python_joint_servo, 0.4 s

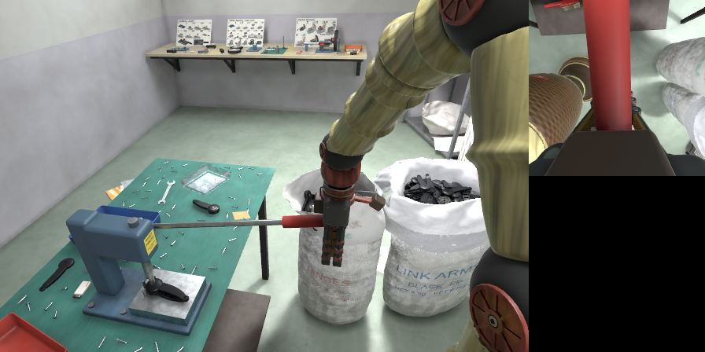R joints 48 1 20 118 0 41 -68, 320 -318 956, 0 0 -100, 33 -94 0, 17. Torso joints 167. Base. Camera 124 233 1532, 48 -70 -53, -84 -54 -4
arm.servo_j([0.838, 0.023, 0.345, 2.052, 0.005, 0.717, -1.181])
arm.gripper.move(0.017)
torso.move(0.167)
base.move(0.000, 0.000, 0.000)

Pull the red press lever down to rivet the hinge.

arm.servo_j([0.839, 0.028, 0.351, 2.052, 0.012, 0.703, -1.187])
torso.move(0.166)
